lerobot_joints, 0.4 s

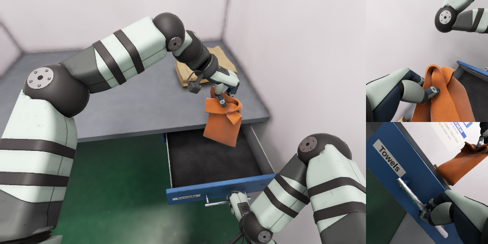R joints 88 14 27 135 51 103 13, 356 -137 712, 40 10 -91, 88 23 42, 0, tips 13 35 104, 17 42 105, 3 39 101, -10 41 102. L joints 110 11 90 68 55 -29 -96, 541 -80 1015, 2 -12 -99, -18 98 -12, 0, tips 25 -32 104, 17 -47 107, 4 -38 104, -10 -38 99. Torso joints 643. Base. Head 6 49. Camera 134 7 1374, 65 7 -75, 10 -100 0
{"right_j1.pos": 88.0, "right_j2.pos": 14.1, "right_j3.pos": 26.6, "right_j4.pos": 134.9, "right_j5.pos": 50.8, "right_j6.pos": 103.4, "right_j7.pos": 12.6, "right_grip.pos": 0, "right_thumb_x.pos": 13.0, "right_thumb_y.pos": 34.8, "right_thumb_z.pos": 104.2, "right_index_x.pos": 17.1, "right_index_y.pos": 42.5, "right_index_z.pos": 105.3, "right_middle_x.pos": 2.6, "right_middle_y.pos": 38.7, "right_middle_z.pos": 101.0, "right_ring_x.pos": -10.5, "right_ring_y.pos": 41.3, "right_ring_z.pos": 101.8, "left_j1.pos": 110.4, "left_j2.pos": 11.2, "left_j3.pos": 89.5, "left_j4.pos": 67.8, "left_j5.pos": 54.7, "left_j6.pos": -29.1, "left_j7.pos": -95.8, "left_grip.pos": 0, "left_thumb_x.pos": 25.1, "left_thumb_y.pos": -31.7, "left_thumb_z.pos": 104.0, "left_index_x.pos": 17.0, "left_index_y.pos": -46.9, "left_index_z.pos": 106.8, "left_middle_x.pos": 3.7, "left_middle_y.pos": -37.6, "left_middle_z.pos": 104.0, "left_ring_x.pos": -9.8, "left_ring_y.pos": -37.5, "left_ring_z.pos": 99.3, "t1.pos": 643.5, "forward.pos": 0.0, "left.pos": 0.0, "turn_left.pos": 0.0, "pan.pos": 5.6, "tilt.pos": 48.6}

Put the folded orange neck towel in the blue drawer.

{"right_j1.pos": 88.3, "right_j2.pos": 14.8, "right_j3.pos": 27.1, "right_j4.pos": 135.7, "right_j5.pos": 50.4, "right_j6.pos": 103.4, "right_j7.pos": 11.4, "right_grip.pos": 0, "right_thumb_x.pos": 18.6, "right_thumb_y.pos": 61.6, "right_thumb_z.pos": 90.6, "right_index_x.pos": 15.8, "right_index_y.pos": 24.8, "right_index_z.pos": 96.1, "right_middle_x.pos": 4.6, "right_middle_y.pos": 33.1, "right_middle_z.pos": 97.1, "right_ring_x.pos": -10.4, "right_ring_y.pos": 38.6, "right_ring_z.pos": 100.4, "left_j1.pos": 109.3, "left_j2.pos": -2.6, "left_j3.pos": 82.3, "left_j4.pos": 51.7, "left_j5.pos": 49.5, "left_j6.pos": -38.8, "left_j7.pos": -102.2, "left_grip.pos": 0, "left_thumb_x.pos": 20.0, "left_thumb_y.pos": -71.5, "left_thumb_z.pos": 78.1, "left_index_x.pos": 15.3, "left_index_y.pos": -16.9, "left_index_z.pos": 90.7, "left_middle_x.pos": 4.6, "left_middle_y.pos": -27.8, "left_middle_z.pos": 97.3, "left_ring_x.pos": -9.8, "left_ring_y.pos": -36.6, "left_ring_z.pos": 99.0, "t1.pos": 643.9, "forward.pos": 0.1, "left.pos": 0.0, "turn_left.pos": 0.0, "pan.pos": 5.6, "tilt.pos": 48.7}
